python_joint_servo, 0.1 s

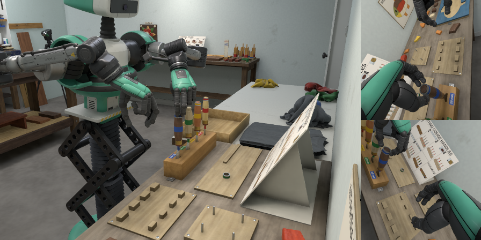R joints 66 95 -49 109 109 -65 -21, 437 -384 255, 0 0 -100, 82 57 0, 34, tips 15 22 125, 24 71 126, 6 71 126, -10 41 66, -21 39 59. L joints 91 8 -77 93 66 -72 35, 449 -170 229, -1 0 -100, -65 76 1, 25, tips 15 -27 125, 23 -67 125, 6 -67 126, -10 -40 66, -21 -39 59. Torso joints 275. Base. Camera 901 -1038 524, -43 84 -32, 89 45 0
right.servo_j([1.150, 1.663, -0.853, 1.909, 1.903, -1.142, -0.365])
right.gripper.move(0.034)
right.move_thumb(0.015, 0.022, 0.125)
right.move_index(0.024, 0.071, 0.126)
right.move_middle(0.006, 0.071, 0.126)
right.move_ring(-0.010, 0.041, 0.066)
right.move_little(-0.021, 0.039, 0.059)
left.servo_j([1.594, 0.143, -1.346, 1.617, 1.154, -1.253, 0.611])
left.gripper.move(0.025)
left.move_thumb(0.015, -0.027, 0.125)
left.move_index(0.023, -0.067, 0.125)
left.move_middle(0.006, -0.067, 0.126)
left.move_ring(-0.010, -0.040, 0.066)
left.move_little(-0.021, -0.039, 0.059)
torso.move(0.275)
base.move(0.000, 0.000, 0.000)

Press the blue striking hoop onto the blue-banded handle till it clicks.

left.servo_j([1.586, 0.141, -1.352, 1.616, 1.146, -1.246, 0.613])
left.move_index(0.023, -0.067, 0.126)
